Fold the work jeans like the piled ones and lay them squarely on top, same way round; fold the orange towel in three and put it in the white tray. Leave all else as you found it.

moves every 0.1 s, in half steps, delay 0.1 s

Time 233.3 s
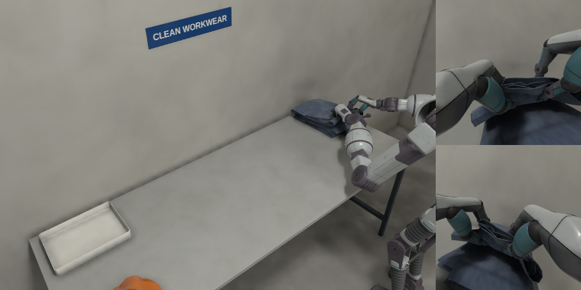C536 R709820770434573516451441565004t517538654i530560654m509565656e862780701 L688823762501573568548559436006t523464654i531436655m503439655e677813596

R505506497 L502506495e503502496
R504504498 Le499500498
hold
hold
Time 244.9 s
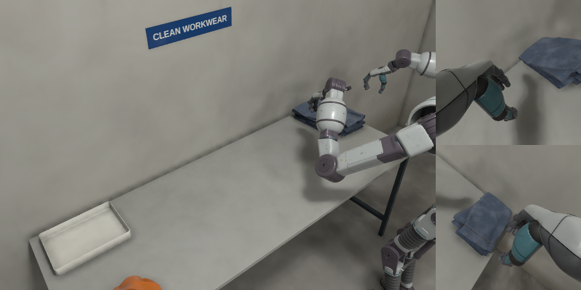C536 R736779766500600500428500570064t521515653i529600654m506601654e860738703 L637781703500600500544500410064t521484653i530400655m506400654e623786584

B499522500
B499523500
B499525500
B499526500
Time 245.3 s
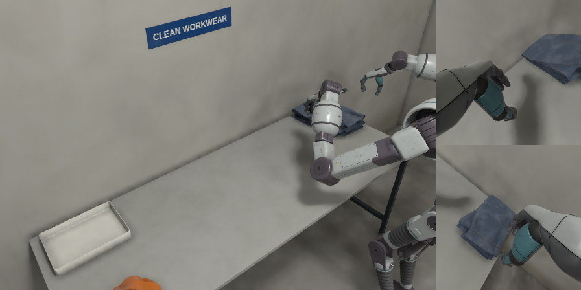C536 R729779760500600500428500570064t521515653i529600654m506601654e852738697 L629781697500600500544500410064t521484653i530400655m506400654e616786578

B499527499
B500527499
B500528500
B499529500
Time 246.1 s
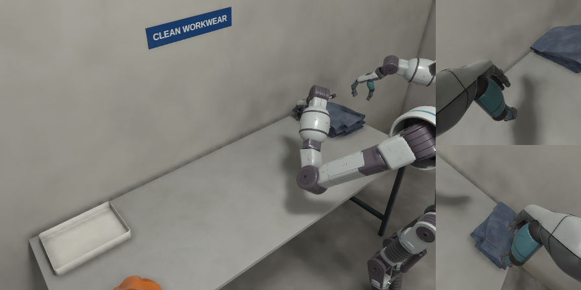C536 R711779745500600500428500570064t521515653i529600654m506601654e834738682 L611781683500600500543500410064t521484653i530400655m506400654e597786564

B499534500
B499535499
R500500500 B499535499
B499536500
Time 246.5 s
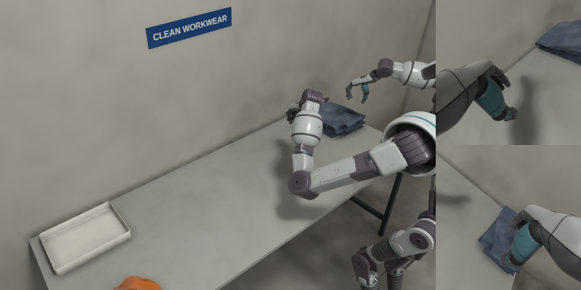C536 R701779737500600500428500570064t521515653i529600654m506601654e825738675 L601781675500600500543500410064t521484653i530400655m506400654e588786557

B499536500
B499537500
B499538499
B498539499
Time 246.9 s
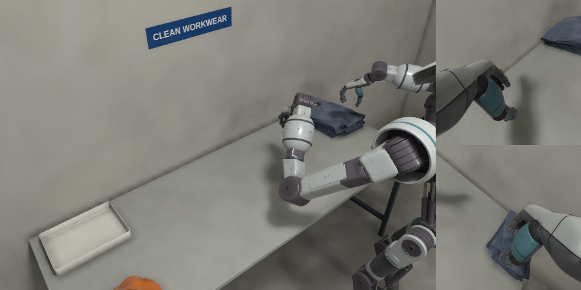C536 R688779727500600500429500570064t521515653i529600654m506601654e810738663 L588781665500600500543500410064t521484653i530400655m506400654e573786545

B498539500
B499539500
B499540500
B499540499
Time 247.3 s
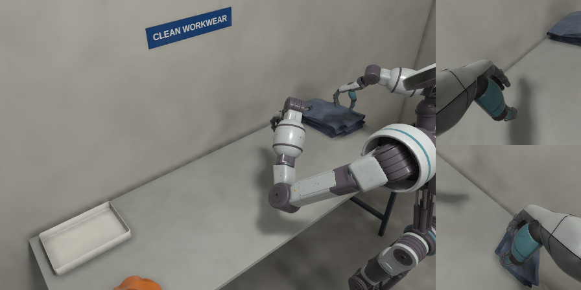C536 R675778717500600500429500570064t521515653i529600654m506601654e797738653 L575781655500600500543500410064t521484653i530400655m506400654e560786535

B499541500
B499541500
B498542500
B498542499
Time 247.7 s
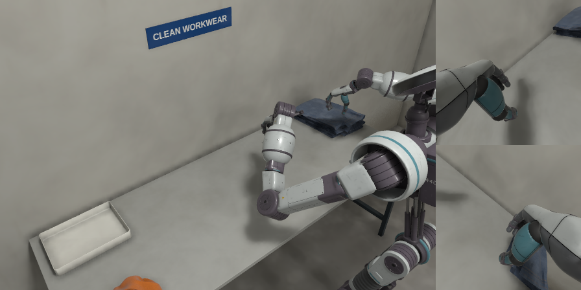C536 R661779706500600500429500570064t521515653i529600654m506601654e784738642 L561781645500600500543500410064t521484653i530400655m506400654e547786525

B499542499
B499543499
B499543500
B499543500
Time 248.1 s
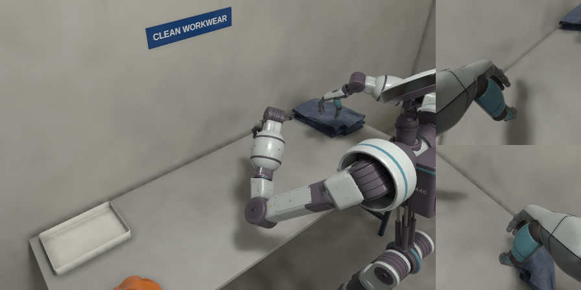C536 R650779697500600500429500570064t521515653i529600654m506601654e774738634 L549781635500600500543500410064t521484653i530400655m506400654e536786517

B499543500
B498543499
B498543499
B499543500
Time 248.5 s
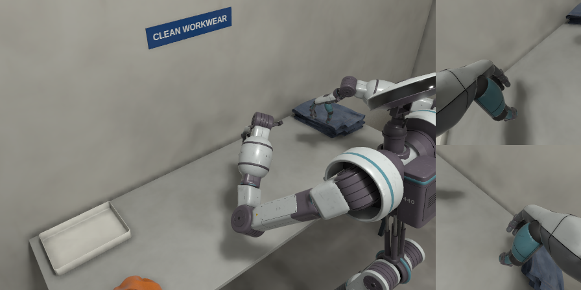C536 R635779686500600500429500570064t521515653i529600654m506601654e759738623 L535781624500600500543500410064t521484653i530400655m506400654e522786506

B499544500
B499544500
B499543499
B499543499
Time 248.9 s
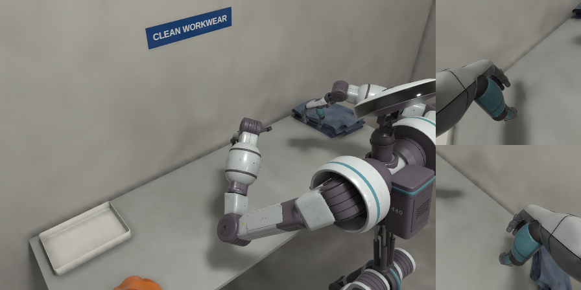C536 R621779675500600500429500570064t521515653i529600654m506601654e745738612 L521781613500600500543500410064t521484653i530400655m506400654e507786495

B498543499
B498543500
B499543500
B499543500
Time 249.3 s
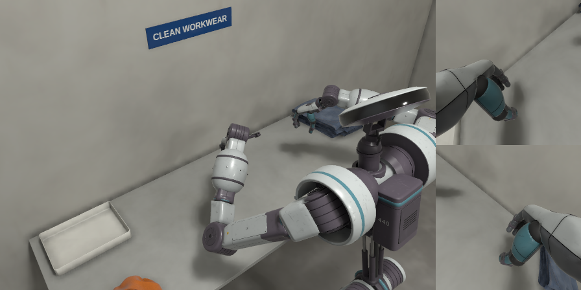C536 R606779662500600500429500571064t521515653i529600654m506601654e727738598 L505781601500600500543500410064t521484653i530400655m506400654e489786482

B499542499
B499542499
B499542500
B498541500
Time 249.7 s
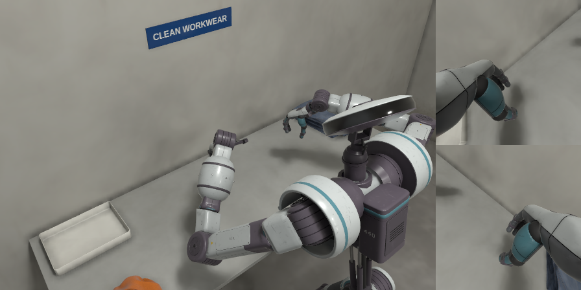C536 R592779652500600500429500571064t521515653i529600654m506601654e713738587 L491781591500600500542500409064t521484653i530400655m506400654e475786471

B498540500
B499540499
B499540499
B499540500
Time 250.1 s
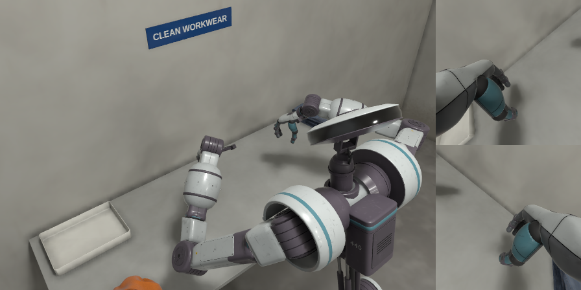C536 R578779641500600500429500571064t521515653i529600654m506601654e700738576 L478781580500600500542500409064t521484653i530400655m506400654e462786461

B499539500
B499538500
B499538499
B499537500
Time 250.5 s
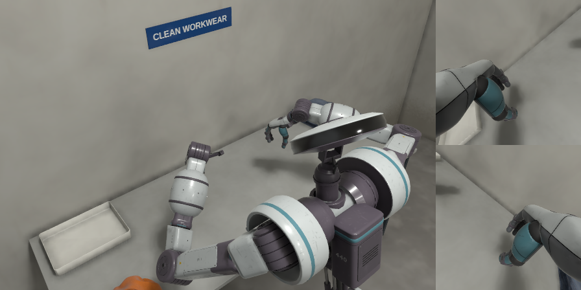C536 R565779632500600500429500571064t521515653i529600654m506601654e687738567 L465781571500600500542500409064t521484653i530400655m506400654e449786451

B499536500
B499536500
B499535499
B499534499
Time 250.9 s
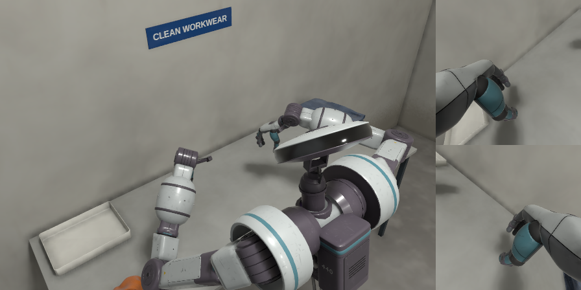C536 R554779622500600500429500571064t521515653i529600654m506601654e676738557 L453781562500600500542500409064t521484653i530400655m506400654e437786442

B499533500
B499533500
B499532500
B499531499
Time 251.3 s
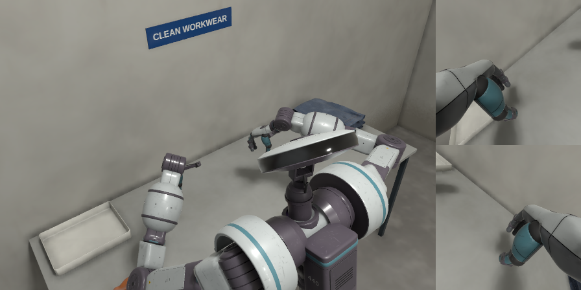C536 R544779615500600500429500571064t521515653i529600654m506601654e667738551 L443781554500600500542500409064t521484653i530400655m506400654e429786436

B499530500
B499529500
B499528500
B499527499
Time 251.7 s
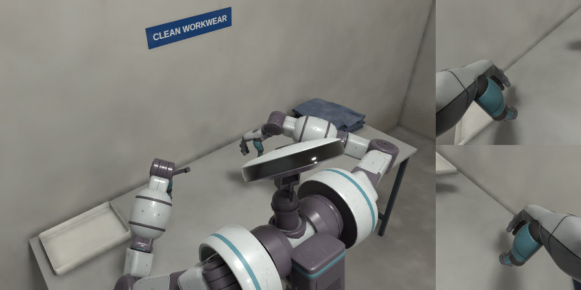C536 R533779606500600500430500571064t521515653i529600654m506601654e655738542 L432781546500600500542500409064t521484653i530400655m506400654e416786427

B499527499
B499526500
B499524500
B499523500
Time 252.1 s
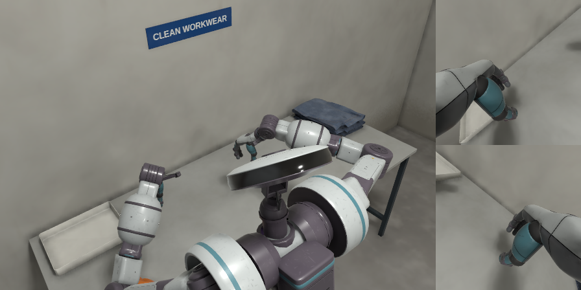C536 R524779600500600500430500571064t521515653i529600654m506601654e647738535 L423781539500600500542500409064t521484653i530400655m506400654e408786421

B499522500
B500521500
B500520500
B499519500
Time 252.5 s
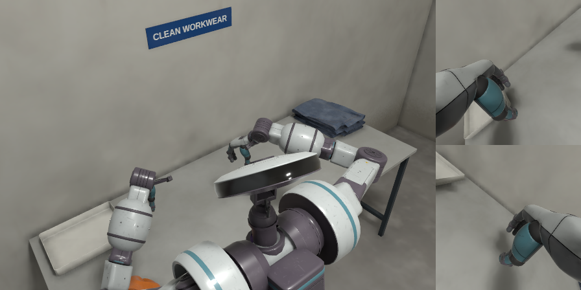C536 R518779595500600500430500571064t521515653i529600654m506601654e641738531 L417781534500600500542500409064t521484653i530400655m506400654e402786416

B499518500
B500516499
B500515499
B499514500
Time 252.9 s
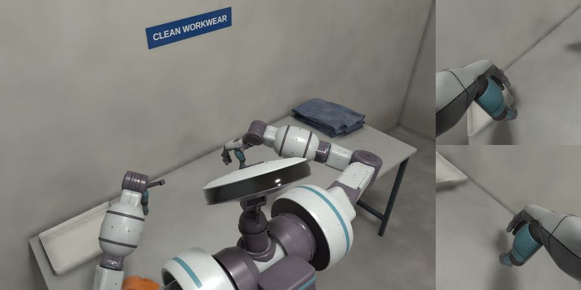C536 R512778590500600500430500571064t521515653i529600654m506601654e634738525 L410781530500600500542500409064t521484653i530400655m506400654e395786411

B499513500
B500512500
B500511500
B500510500
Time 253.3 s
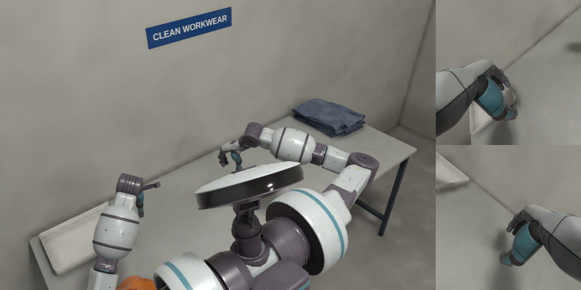C536 R507779587500600500430500571064t521515653i529600654m506601654e630738522 L406781526500600500542500409064t521484653i530400655m506400654e391786408

B500508500
B500507500
B499506500
B499505500
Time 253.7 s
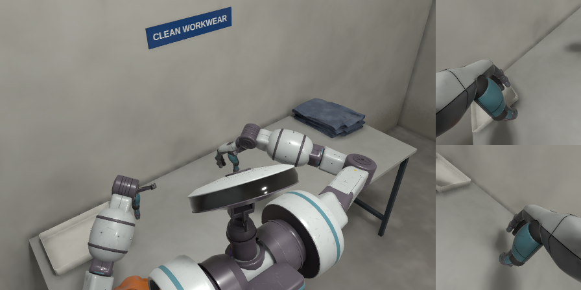C536 R505779585500600500430500571064t521515653i529600654m506601654e628738521 L404781525500600500542500409064t521484653i530400655m506400654e389786407

hold
B500502500
hold
hold
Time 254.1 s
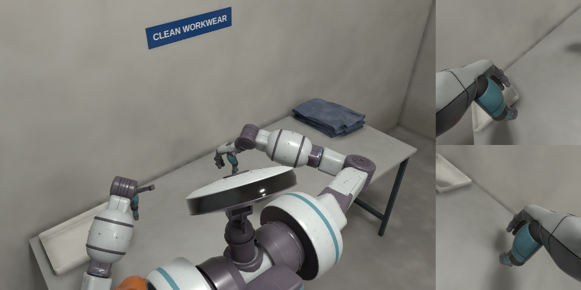C536 R504779584500600500430500571064t521515653i529600654m506601654e627738520 L403781524500600500542500409064t521484653i530400655m506400654e388786406

hold
hold
R497500495t500502500i500498500m500498500 L499500498t500499500i500502500m500501501
R494502489500498500500t500505500i500495500m500495500 L498502496500502500500t500495500i500505500m500504501
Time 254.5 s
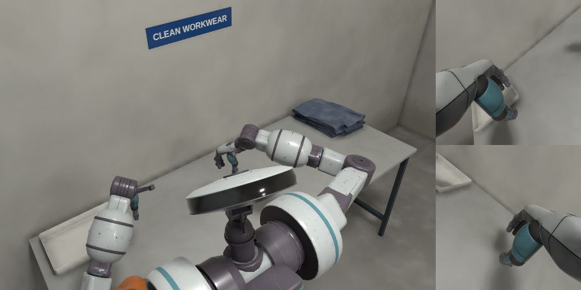C536 R504779584500600500430500571064t521516653i529599654m506600654e627738520 L403781524500600500542500409064t521484653i530400655m506400654e388786406

R489504481500496500500m500495500 L497506495500506500500i500505500m500505500
R484504475500494500500t500504500i500495500m500495500 L495508491499508498500t500496500i500505500m500506500
R477506462500492500500t500504500i500495500m500495500 L495510487501510497500t500496500i500505500m500506500
R471508452498488501500t500504500 L493512483501512497500
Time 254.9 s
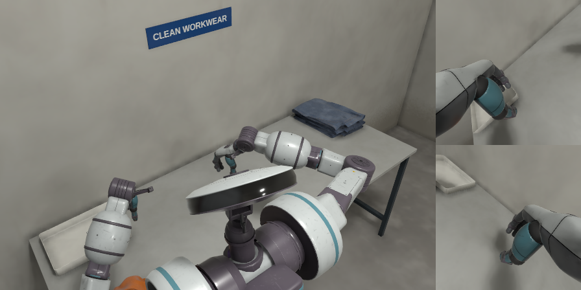C536 R501779580500600500428500569053t521520653i529594654m506595654e627738520 L402782522500600500538499407053t521479653i530406655m506406655e387787404

R466512441499486503500t500499500i501500500m500500501 L492516481501514497500t500501500i500501500m500501500
R461512432499484503500t500506499i500496499m500498499 L489516479499516498500t500495499i500505499m500502499
R457516425498482501500t500501500i500499500m500499500 L488520474501520497500t500499500i500501500m500500499
R454520420498480501500t500503500i500499500m500498500 L487522473500522496500t500499500i500501500m500501500
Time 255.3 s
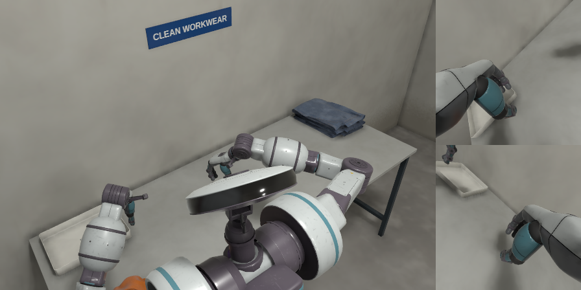C536 R493782567499600500421499561046t522525653i530590654m506592654e625741520 L400785518502600499527499404046t522476653i530411654m506409654e385788397

R450522416497480504500t500509499i500495500m500497500 L486524474500522496500t500500501i500498500m500499500
R450522416497480504500t500500501i500501500m500501500 L487522473500522496500t500499500
R452524419499478503500t500498500m500501500 L487522473500522496500
R452526419499478503500e472528506 L487522473500522496500
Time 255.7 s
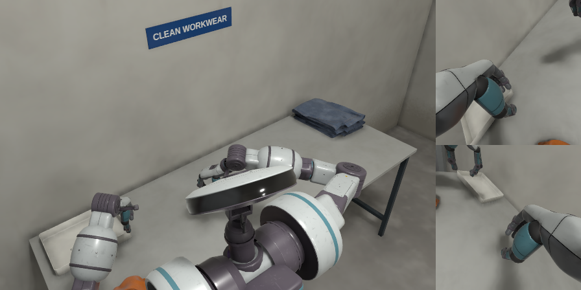C536 R482787547497600499412498547043t521527653i530590654m506591654e619749521 L398791512504600499509498400046t522475653i530409654m506408654e382788386

R452526419497478504500t500498500 L487522473500522496500
R452526419497478504500 L487522473500522496500
R451528418497476504500 L486522474500522496500
R453528421497476504500 L487524473500522496500
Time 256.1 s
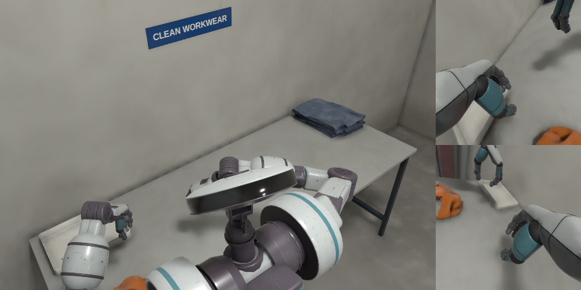C536 R472792532495600497406496534046t521525653i530591654m506591654e614754522 L395795507506600498495498400046t522475653i530409654m506408654e381787380

R453528421497478504500 L487524473500522496500
R453530421498478505500 L487522473500522496500
R451530422498476505500 L487522473500522496500
R452532424498476505500 L487522473500522496500
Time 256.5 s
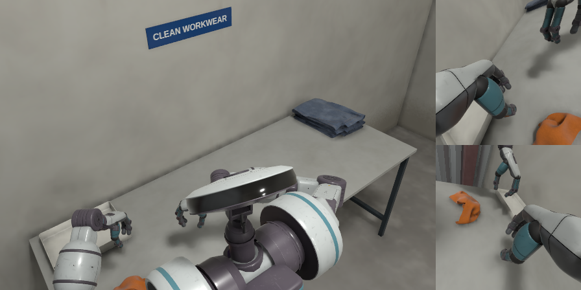C536 R461799514493600495401493515046t521525653i530591654m506591654e603765522 L392800500509600496477499403046t522475653i530409654m506408654e379787373

R452534424500476504500 L488522474500522496500
R453536423498476505500 L486522474499522498500
R453538423498476505500 L486522474498522496500
R453540426498476505500e451536495 L488522474500520496500
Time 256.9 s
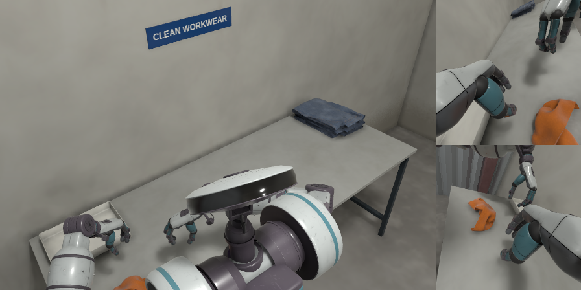C536 R452805499491599493400491500046t521525653i530591654m506591654e595772521 L390804495510599495464499407046t522475653i530409654m506408654e379786369

R456540431499476507500 L489522476500520496500
R459536438499478507500 L489520476499518498500
R468532445498480505500 L491514480499516498500
R472528454498484505500 L493514483499514498500
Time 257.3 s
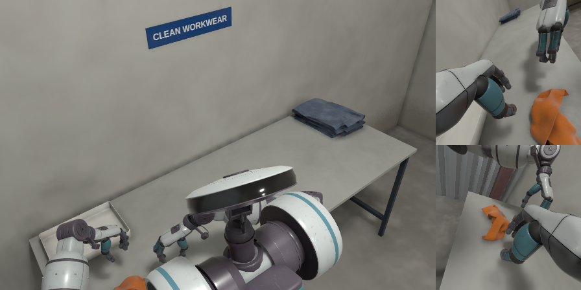C536 R442814484488599491403486482046t521525653i530591654m506591654e583781519 L388809489511599493450500414046t522475653i530409654m506408654e378785366

R478522464500486504500 L495512487499512498500
R481518474500490504500 L495508491499508498500
R488512482499494503500 L497506495499504498500
R493508488498496501500 L498504496499504498500
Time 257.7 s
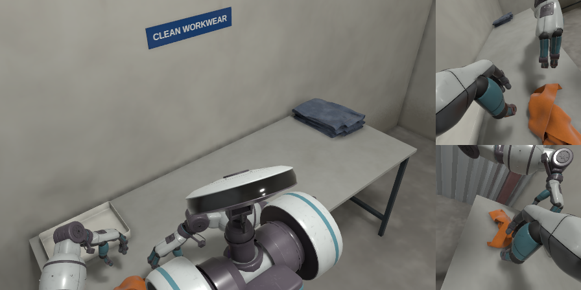C536 R438818478486599490405484475046t521525653i530591654m506591654e580783518 L387811487512599492445500417046t522475653i530409654m506408654e378785365

hold
hold
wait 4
R498500501
hold
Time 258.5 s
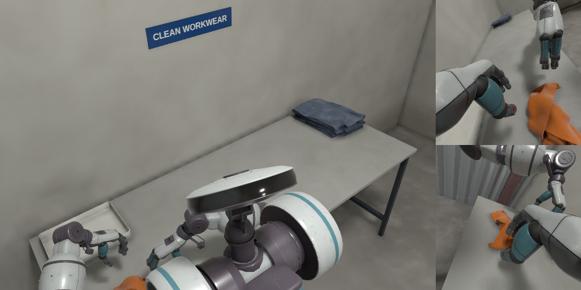C536 R437818477486598489405484474046t521525653i530591654m506591654e579784517 L387811487513599491443500418046t522475653i530409654m506408654e377785365

hold
hold
R499500498502498499500t500503500i500498500m500497500
R496502497502496499500t500504500i500499500m500499500
R493504495504492498500t501513498i500493499m500496499
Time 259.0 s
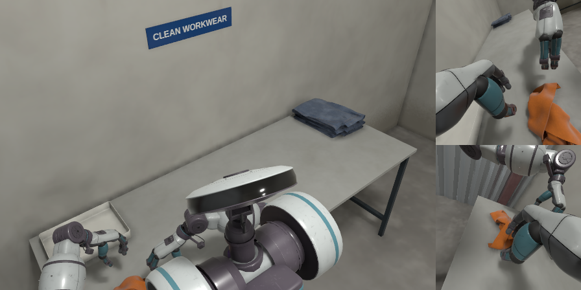C536 R437819477486599490405484473045t521525653i530591654m506590654e578784517 L387811487513599491443500418046t522475653i530409654m506408654e377785365

R491510491504488495500t500501500i500499500m500498500
R486514487506484494500t500505499i500497500m500497500
R483518486508482493500t499495501i500501501m500500501
R483520486508480493500m500501500
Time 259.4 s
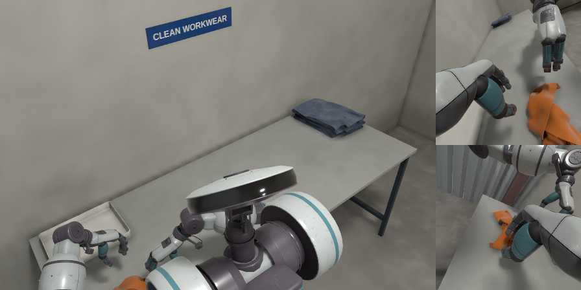C536 R435820475489599492407487465035t522532653i530587654m506587654e573784519 L387811487513599491443500418046t522475653i530409654m506408654e377785365

R484524488506482494500
R484526488506484494500t500498500
R487530489504488495500
R488530491503490496500
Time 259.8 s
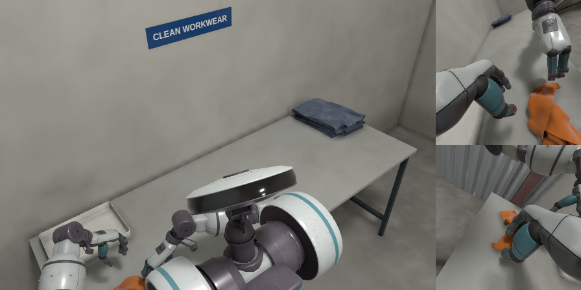C536 R432825473495600496412493453039t521529653i530587655m506588654e565784520 L387811487513599491443500418046t522475653i530409654m506408654e377785365

R491530491503492496500
R492532493
R492534493502498499500
R493538495
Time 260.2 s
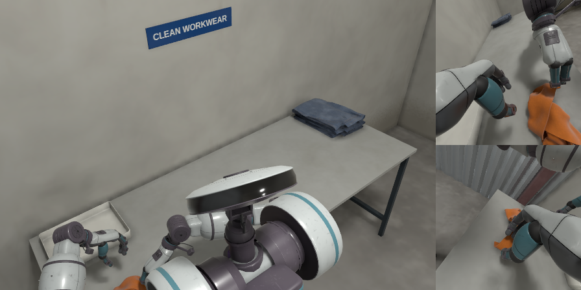C536 R430832471497600498415497448039t521528653i530587655m506588654e560785519 L387811487513599491443500418046t522475653i530409654m506408654e377785365

R494538497
R496536497
R499530498
R499520498
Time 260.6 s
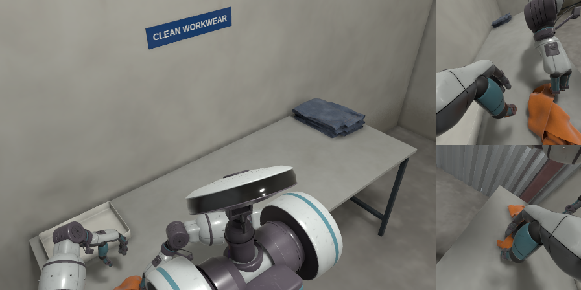C536 R429841470498600498415497447039t521528653i530587655m506588654e560789516 L387811487513599491443500418046t522475653i530409654m506408654e377785365

R500514500
hold
R500502500
hold
